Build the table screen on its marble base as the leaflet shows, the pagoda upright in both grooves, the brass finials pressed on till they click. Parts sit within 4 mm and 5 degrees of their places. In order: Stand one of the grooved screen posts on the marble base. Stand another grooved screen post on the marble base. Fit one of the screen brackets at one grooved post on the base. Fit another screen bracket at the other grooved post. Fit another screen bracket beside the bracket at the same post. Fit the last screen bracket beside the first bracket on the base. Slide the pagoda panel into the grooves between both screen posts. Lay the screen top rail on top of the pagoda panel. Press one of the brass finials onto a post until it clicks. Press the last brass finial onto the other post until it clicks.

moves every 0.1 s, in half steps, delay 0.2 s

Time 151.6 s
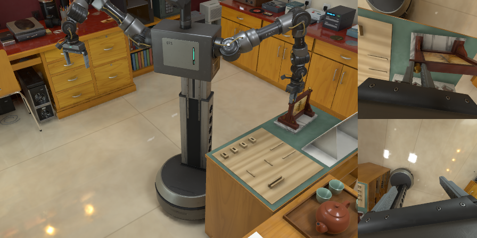C536 R359702648500600500408500539110e375623710 L664787673500600500582500557018e649655671

L500504498
L498502498
hold
L498500500
L500498500
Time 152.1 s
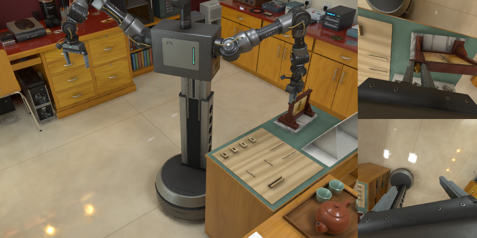C536 R359702648500600500408500539110e374623710 L663787673500600500582500557018e649655671

L500496500
hold
L500496500
hold
hold
hold
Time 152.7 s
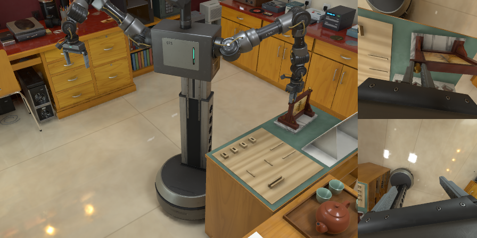C536 R359702648500600500408500539110e375623710 L663786673500600500582500557018e649655671

hold
hold
L500498500
L500496500
L498494500
hold
L500496500
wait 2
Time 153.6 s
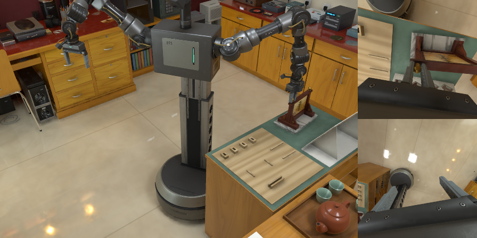C536 R359702648500600500408500539110e374623710 L663785673500600500582500557018e648654671

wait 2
L500496500
L500490500
L500484500
L498482500
L498482500
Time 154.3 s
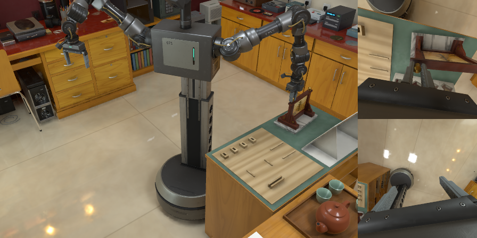C536 R359702648500600500408500539110e374623710 L664783673500600500582500557018e648652671

L500484500
hold
hold
hold
hold
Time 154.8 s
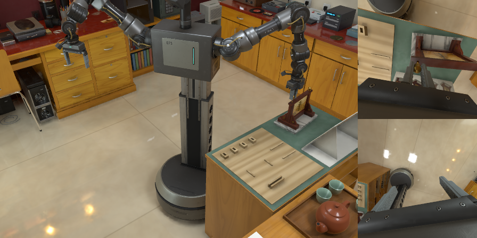C536 R359702648500600500408500539110e374623710 L663780673500600500582500557018e646649671

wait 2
L500502500
L500506500
L500510502
L500512502
L502512500
L500512500
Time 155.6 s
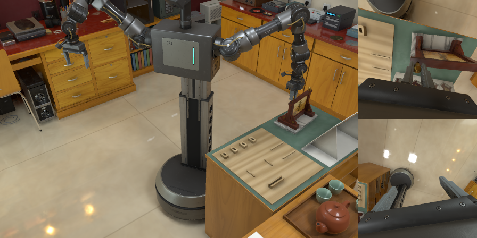C536 R359702648500600500408500539110e374623710 L663782673500600500582500557018e647651671

L500512500
L500512500
L500512500
L500512500
L500512500
